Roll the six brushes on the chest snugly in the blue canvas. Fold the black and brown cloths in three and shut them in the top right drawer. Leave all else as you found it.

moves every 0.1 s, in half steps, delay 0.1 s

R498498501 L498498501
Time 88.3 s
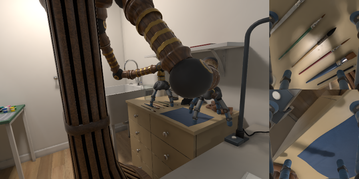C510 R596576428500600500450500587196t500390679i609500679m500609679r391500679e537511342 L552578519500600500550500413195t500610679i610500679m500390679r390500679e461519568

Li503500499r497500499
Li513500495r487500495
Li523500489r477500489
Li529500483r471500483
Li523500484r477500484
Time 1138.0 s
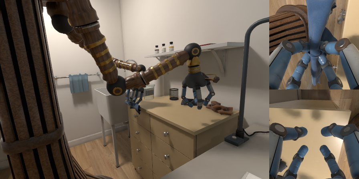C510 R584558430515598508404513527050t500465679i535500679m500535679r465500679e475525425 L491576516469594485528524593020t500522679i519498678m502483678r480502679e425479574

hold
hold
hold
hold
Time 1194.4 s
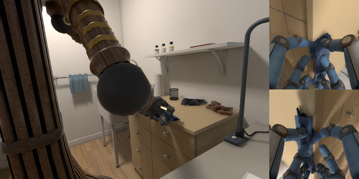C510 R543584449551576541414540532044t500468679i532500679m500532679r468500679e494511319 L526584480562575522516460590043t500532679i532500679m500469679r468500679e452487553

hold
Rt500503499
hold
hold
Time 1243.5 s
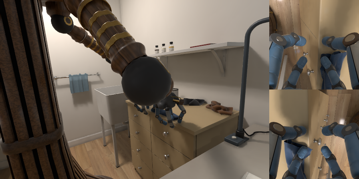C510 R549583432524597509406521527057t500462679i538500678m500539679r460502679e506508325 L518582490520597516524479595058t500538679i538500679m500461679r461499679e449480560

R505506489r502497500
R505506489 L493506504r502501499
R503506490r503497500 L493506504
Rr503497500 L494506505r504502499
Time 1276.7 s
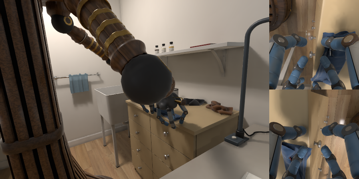C510 R550583430524597509406521528057t500462679i538500678m500539679r462500679e506508324 L527580477506599491519508598052t500536679i536500679m500464679r464500679e450486555

L499508502
hold
L498506499
Lt500502501
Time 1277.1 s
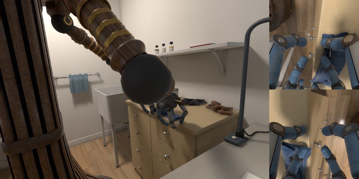C510 R550583430524597509406521528057t500462679i538500678m500539679r462500679e506508324 L527581478507599492519507598050t500534678i536500679m500464679r464500679e451486555

hold
Lt500503502
L498506499498494499500
L501506498498488499500t500504502
L501506498498484501500
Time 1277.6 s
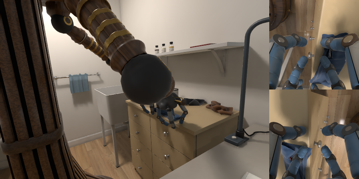C510 R550583430524597509406521528057t500462679i538500678m500539679r462500679e506508324 L528581478507599492515507599050t500534678i536500679m500464679r464500679e450487554

L501506498498484501500
L501506498498484499500t500504502
L501506498498484499500
L501506498496484501500t500505502e497508495
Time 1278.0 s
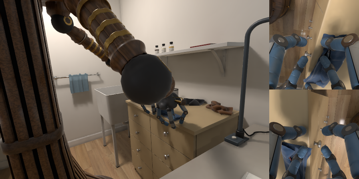C510 R550583430524597509406521528057t500462679i538500678m500539679r462500679e506508324 L529581477508599493503507600051t500535679i536500679m500464679r464500679e450489553

L501506498498484501500
L499506498498484499500
L499506498498486499500
L498506499498488499500
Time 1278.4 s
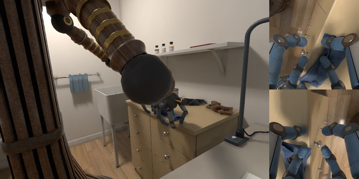C510 R550583430524597509406521528057t500462679i538500678m500539679r462500679e506508324 L529581477509599494492507599052t500536679i536500679m500464679r465499679e450490552

L496506499498486501500r499501500
L496506499498486501500
L498508499498486499500
L498508499498486499500r499501500
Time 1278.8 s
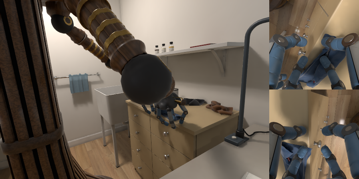C510 R550583430524597509406521528057t500462679i538500678m500539679r462500679e506508324 L530581477510599495480507598052t500536679i536500679m500464679r465500679e449492551

L496506499498486499500t500503502
L496506499496488501500
L498508499496488501500
L498508499r498501501
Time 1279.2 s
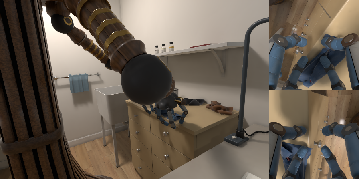C510 R550583430524597509406521528057t500462679i538500678m500539679r462500679e506508324 L530581477510599495472507596052t500536679i536500679m500464679r465500678e448493550

L497508497498496499500
Lr497501501
hold
Lt500502501
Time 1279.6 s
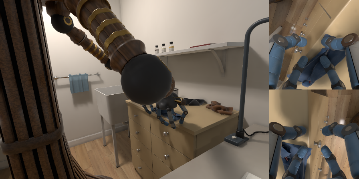C510 R550583430524597509406521528057t500462679i538500678m500539679r462500679e506508324 L530581477510599496471507596053t500536679i536500679m500464679r465500678e448493550

Lr497501501
hold
hold
Lr496501502
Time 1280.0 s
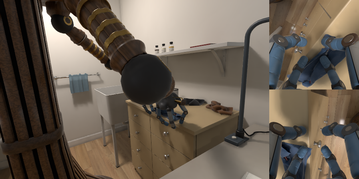C510 R550583430524597509406521528057t500462679i538500678m500539679r462500679e506508324 L530581477510599496471507596053t500536679i536500679m500464679r465500678e448493550

hold
hold
L496496499498500501500t500501501
L496484499499500504500t500501500
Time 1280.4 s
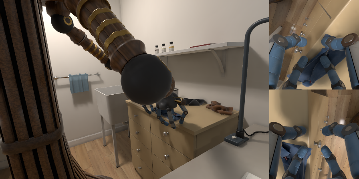C510 R550583430524597509406521528057t500462679i538500678m500539679r462500679e506508324 L530580477510599496472507596054t500537680i536500679m500464679r464501679e448493550

L498480501501504502500t500499499r497500501
L498482501502510501500r501499499
L497486503505516497500r502499499
L496490505506520495500t500499500r503499499
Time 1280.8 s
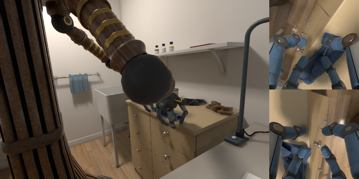C510 R550583430524597509406521528057t500462679i538500678m500539679r462500679e506508324 L530577477509600498478504598053t500536679i536500679m500464679r462500679e450491551

L496492507506520495500
L497494510506520495500e507480512
L496496513506520495500e506478514
L494496515506520495500
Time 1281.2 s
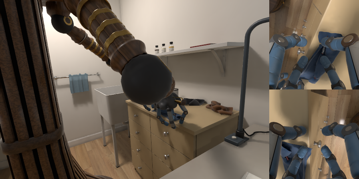C510 R550583430524597509406521528057t500462679i538500678m500539679r462500679e506508324 L530576479513599500494501600052t500536679i536500679m500464679r464500679e451486554

L493496517506520495500
L493498517506518495500
Rr497503501 L494500515503514497500
L495500511502510499500
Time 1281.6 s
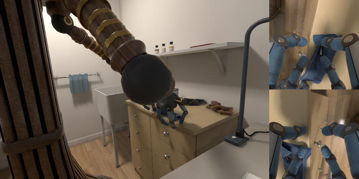C510 R550583430524597509406521528057t500462679i538500678m500539679r462500679e506508324 L529575483516599502508497600052t500536679i536500679m500464679r464500679e450484557

hold
L499498502
hold
hold
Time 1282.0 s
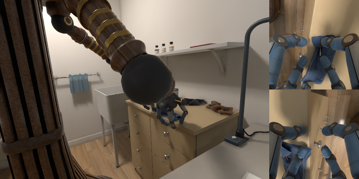C510 R550583430524597509406521528057t500462679i538500678m500539679r461500678e506508324 L529575483516599502509496599052t500536679i536500679m500464679r464500679e450483558

L500500500498500499500t500497500i497500500m500503500r503500500
Rr498503502 L502500499498500501500t500491500i491500500m500509500r509500500
L505500497494500505500t500493500i494500500m500506500r506500500
L506500495492500506500t500494497i491500496m500509496r509500496
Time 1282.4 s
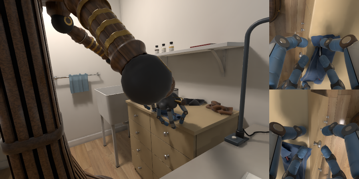C510 R550583430524597509406521528057t500462679i538500678m500539679r462500679e506508324 L530575483514599500509499600039t500529679i530500679m500470679r470500679e450483557

L507500496492500506500t500498500i497500500m500502500r503500500
L507500496492500506500t500496500i496500500m500504500r504500500
L508500494491500508500t500498502m500501502
L507500496491500508500t500499500m500501500
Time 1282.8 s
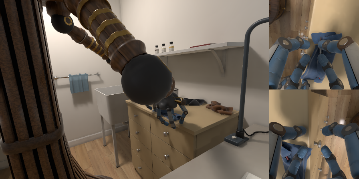C510 R550583430524597509406521528057t500462679i538500678m500539679r462500679e506508324 L532576481509599494509505599031t500525679i525500679m500474679r475500679e451483556

L507500496492498506500t500492496i487500494m500512494r513500494
L507500496493498504500t500499500i499500500m500502500r501500500
L505502497494500505500t500496499i495500498m500506498r505500498
L502502499t500493497i492500496m500509496r508500496
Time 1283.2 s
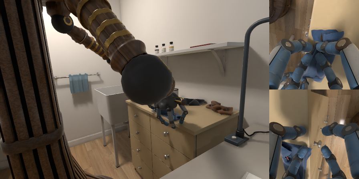C510 R550583430524597509406521528057t500462679i538500678m500539679r462500679e506508324 L534576480504599489508511599021t500521678i519500676m500480677r481500676e453484555

L502502499498500501500t500502501i504500502m500497502r496500502
L500504500
L498508501
L496512501
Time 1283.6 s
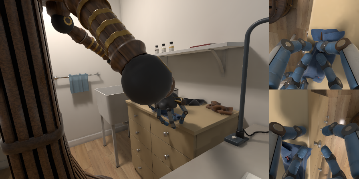C510 R550583430524597509406521528057t500462679i538500678m500539679r462500679e506508324 L534577480504599488508512599026t500523679i523500678m500477679r477500678e453485554

L498514501
L498512499
L498510499
L498508501
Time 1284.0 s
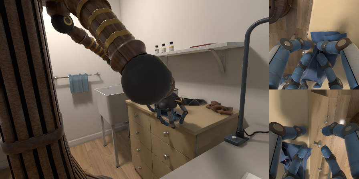C510 R550583430524597509406521528057t500462679i538500678m500539679r462500679e506508324 L534580480504599488508512599026t500522678i524500679m500476679r477499678e453486553

Lt500502501
Lr499501501
Lt500504502
hold
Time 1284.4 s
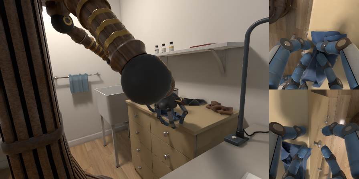C510 R550583430524597509406521528057t500462679i538500678m500539679r462500679e506508324 L534580480504599488508512599025t500521677i524500679m500476679r477499678e452486553

Lt500506502i502500500m500499500r497501501
L498506501t500510503i504500500m500496500r494501501
L496506501t500511503r493501501
L493506502t500511503r493501501
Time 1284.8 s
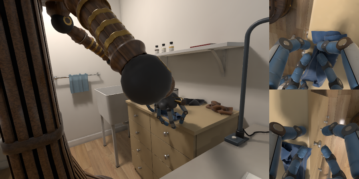C510 R550583430524597509406521528057t500462679i538500678m500539679r462500679e506508324 L534580480504599488508512599031t500524677i526500678m500474679r475500678e452486553

L493506502t500510503r494501501
L495506503501500502500t500509503r495501501
Lt500509504r495500502
Lt500503501i498500499m500503499r499500500
